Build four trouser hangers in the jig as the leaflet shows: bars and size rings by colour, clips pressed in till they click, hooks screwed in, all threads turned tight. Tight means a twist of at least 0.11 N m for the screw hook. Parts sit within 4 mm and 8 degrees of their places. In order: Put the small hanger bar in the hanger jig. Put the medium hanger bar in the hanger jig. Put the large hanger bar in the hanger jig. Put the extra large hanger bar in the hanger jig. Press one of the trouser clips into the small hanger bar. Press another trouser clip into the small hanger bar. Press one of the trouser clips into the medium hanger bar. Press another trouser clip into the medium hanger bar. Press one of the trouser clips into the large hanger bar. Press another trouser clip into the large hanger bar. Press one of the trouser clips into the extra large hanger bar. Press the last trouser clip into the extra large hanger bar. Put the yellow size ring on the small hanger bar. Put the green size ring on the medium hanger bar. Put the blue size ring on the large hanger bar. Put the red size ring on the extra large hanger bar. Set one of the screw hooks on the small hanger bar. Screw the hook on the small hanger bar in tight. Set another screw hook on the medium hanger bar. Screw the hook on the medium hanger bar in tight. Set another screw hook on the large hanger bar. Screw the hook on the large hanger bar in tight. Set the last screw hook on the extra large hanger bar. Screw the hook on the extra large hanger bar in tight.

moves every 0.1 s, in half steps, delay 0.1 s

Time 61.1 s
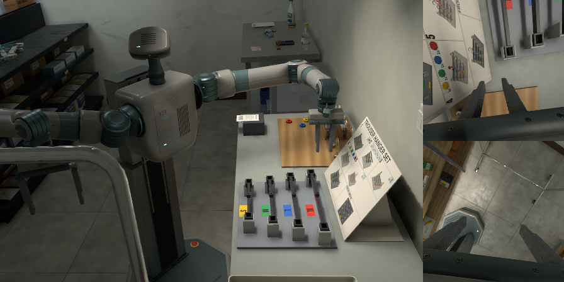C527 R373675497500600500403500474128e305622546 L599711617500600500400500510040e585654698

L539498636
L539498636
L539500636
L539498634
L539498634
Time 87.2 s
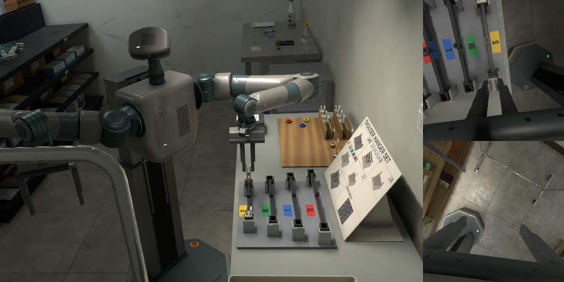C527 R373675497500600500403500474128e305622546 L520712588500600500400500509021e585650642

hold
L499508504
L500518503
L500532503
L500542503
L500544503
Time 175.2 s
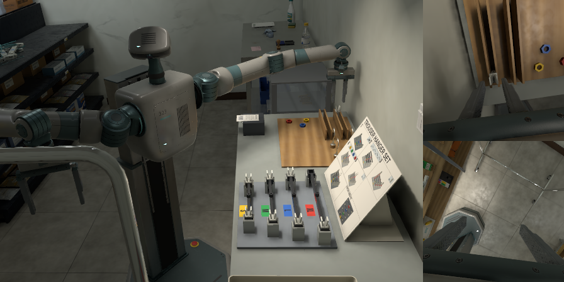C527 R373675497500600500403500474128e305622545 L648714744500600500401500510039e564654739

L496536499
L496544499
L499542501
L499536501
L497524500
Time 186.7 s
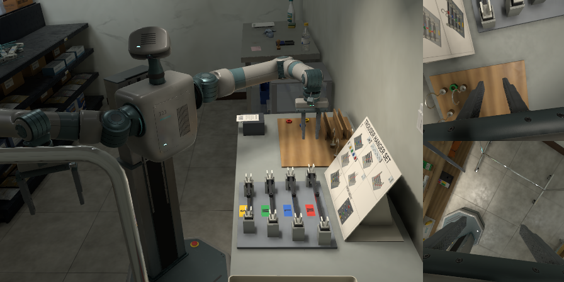C527 R373675497500600500403500474128e305622546 L591710645500600500401500513044e573656727

L521500636
L521500636501504499500
L522500635501504499500
L522500635501506499500e421484574
L521500636
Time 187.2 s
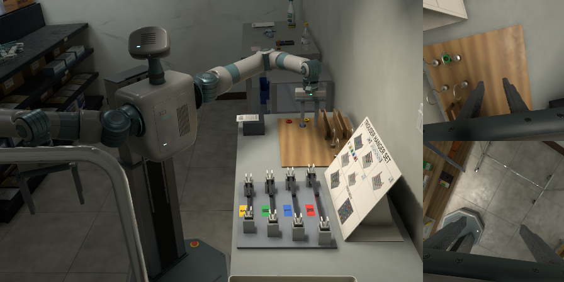C527 R373675497500600500403500474128e305622545 L596710675500600500401500517044e555652749

L521498636500504500500
L521500636500504500500
L522500635501506499500
L522500635e441494536
L522500635501504499500
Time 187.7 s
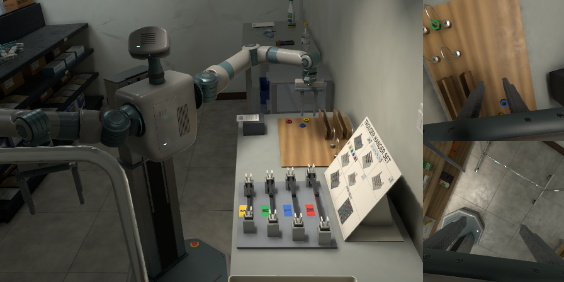C527 R373675497500600500403500474128e305622545 L601710704500600499402500521044e539648761

L521502636501504499500
L522508635501504499500
L521524631503506500500
L520542619
L516566597501504499500e489508506
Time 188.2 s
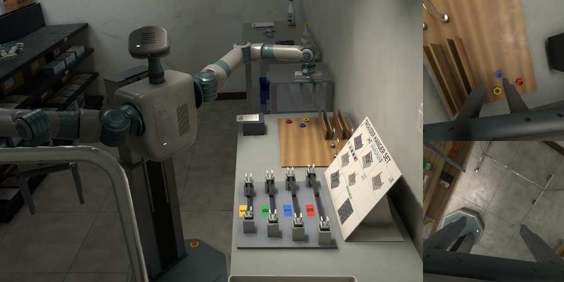C527 R373675497500600500403500474128e305622545 L606712733500600499403500524044e529647767

L511578569
L508574539501502499500
L503558518
L500538506
L499522501
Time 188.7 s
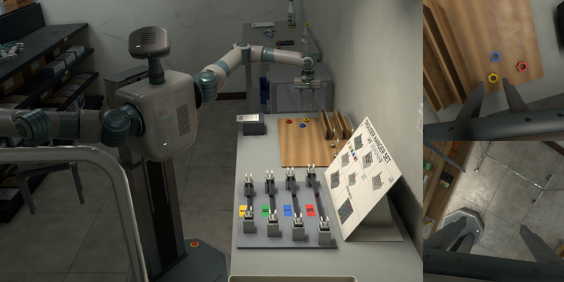C527 R373675497500600500403500474128e305622545 L609727748500600500404500526044e527648768

L500510500
hold
hold
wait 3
L497498497
L498498496
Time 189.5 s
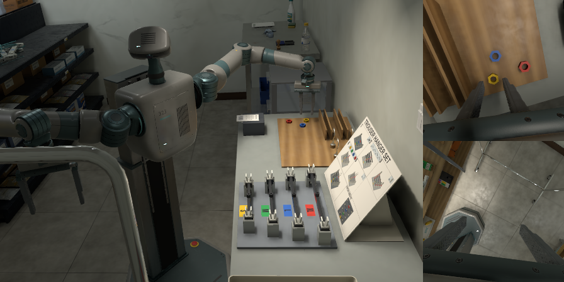C527 R373675497500600500403500474128e305622545 L609730748500600500404500526044e528648767

L498498496
hold
hold
hold
L500508500
L499520501
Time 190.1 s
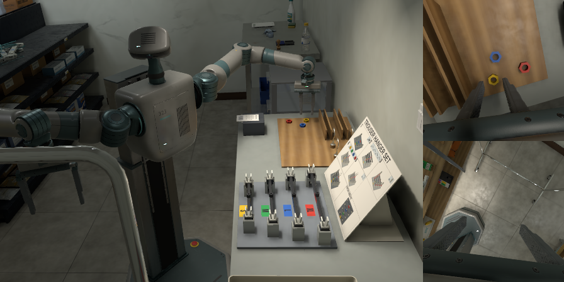C527 R373675497500600500403500474128e305622545 L609730748500600500404500526044e528648767

L499534501
L500542500
L499540499
L499532499
L499522501
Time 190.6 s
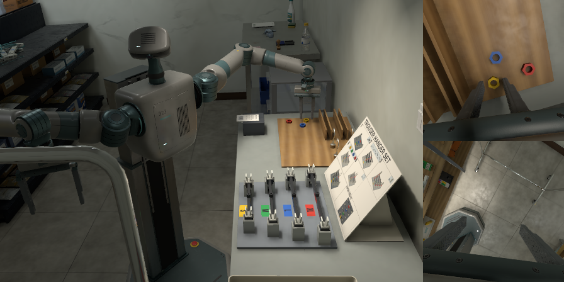C527 R373675497500600500403500474128e305622545 L609737748500600500404500526044e529649767

L499514501
hold
hold
hold
L499498499500500500460
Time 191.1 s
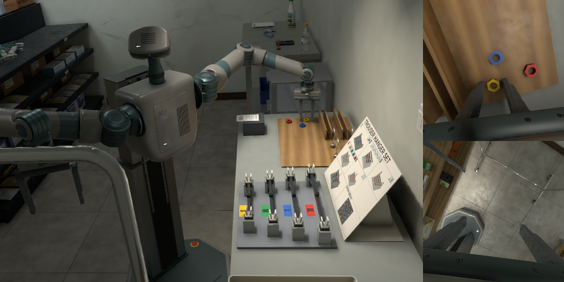C527 R373675497500600500403500474128e305622545 L609741748500600500404500526044e530649766

L499498499500500500460
L499498499500500500467
hold
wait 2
L499482501
L500462500e490504505
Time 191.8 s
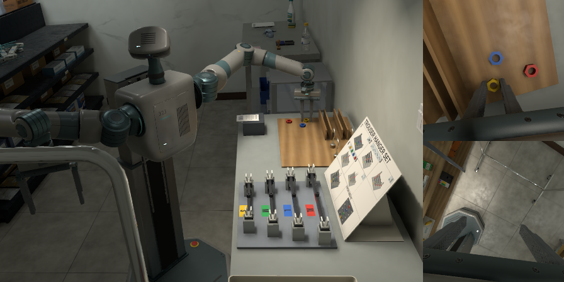C527 R373675497500600500403500474128e305622545 L609741748500600500404500526031e530649766

L497426497
L494398489
L488382471500502500500
L481384446
L471404418499504501500
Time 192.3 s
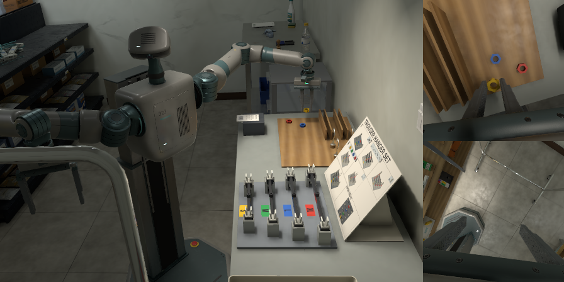C527 R373675497500600500403500474128e305622545 L608722745501600500404501527031e527648768

L464430396499506501500e504500498
L459458381500506503500e518504492
L457478371499506501500e528508487
L455492367499506501500
L455498367499508501500
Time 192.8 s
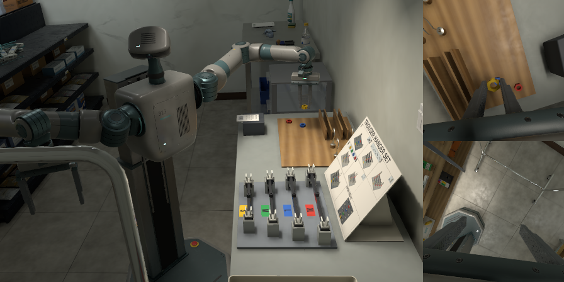C527 R373675497500600500403500474128e305622545 L600710722501600501405500531031e528647767

L452500367499508501500
L454500365499508501500
L454500365499506501500
L454500368499506501500
L454500368499506501500
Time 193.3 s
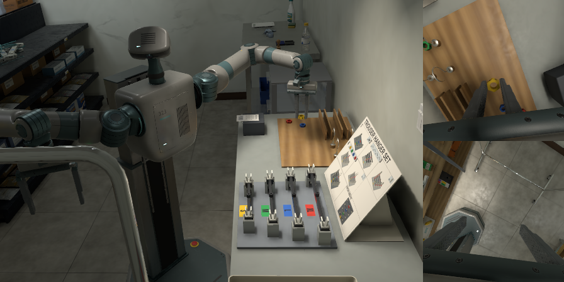C527 R373675497500600500403500474128e305622545 L590710693501600501407500535031e539648761

L455498370499506501500
L455498370499508501500
L455500370499508501500
L454500368499508501500
L454500371499506501500e592522397
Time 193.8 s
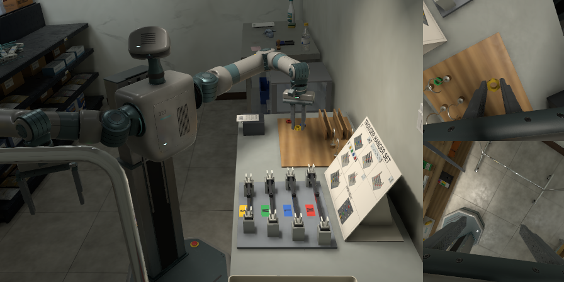C527 R373675497500600500403500474128e305622545 L581710664500600501408500540031e557652747

L454498371499506501500e587518387
L451498371499506501500e582514380
L447498373499508499500e576512372
L443498375499508499500
L437498378
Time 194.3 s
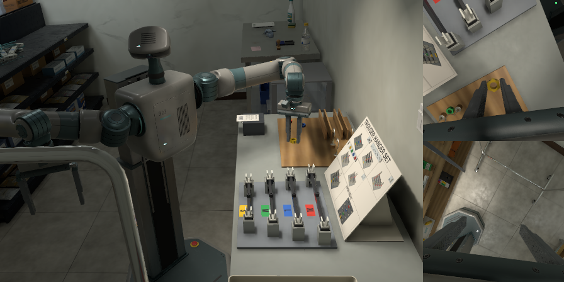C527 R373675497500600500403500474128e305622545 L571710635500600501411500545031e576656721

L433498379499506501500
L428498385499506501500
L424498387499508501500
L418498390e524502350
L414500392500508500500e515498345
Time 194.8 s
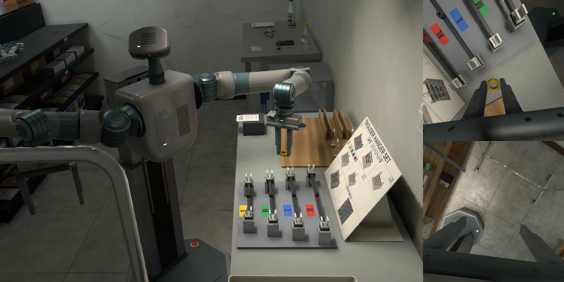C527 R373675497500600500403500474128e305622546 L556710609500600500413500549031e587659689

L413498393
L411498395499508501500
L413498396497506500500
L413498396497508500500
L413498396e469470360
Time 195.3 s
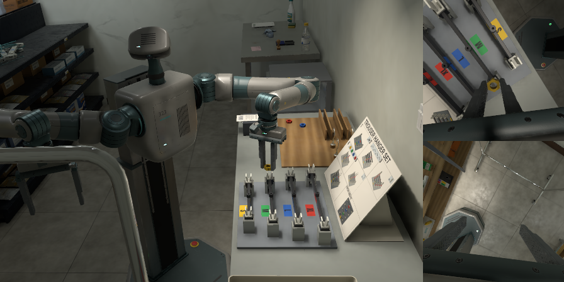C527 R373675497500600500403500474128e305622546 L537710586500600501415500553031e587658655

L413500396499506501500e462464365
L419504401499506501500e456474375
L425510410
L440514429
L457518449
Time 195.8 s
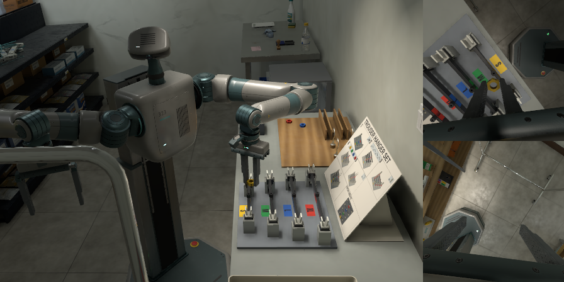C527 R372675497500600500403500474128e305622546 L519711563500600501418499557031e579654626

L474518472
L488516487
L494510498
hold
hold
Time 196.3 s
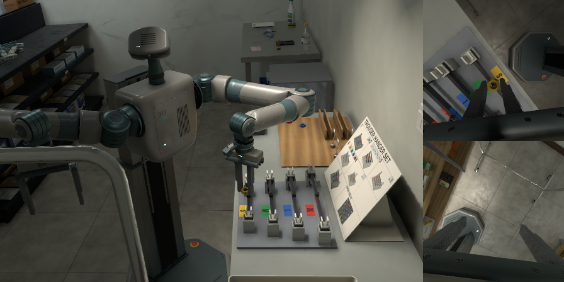C527 R373675497500600500403500474128e305622546 L514715558500600500418500557031e574656617

hold
hold
hold
L502498504
L502498507
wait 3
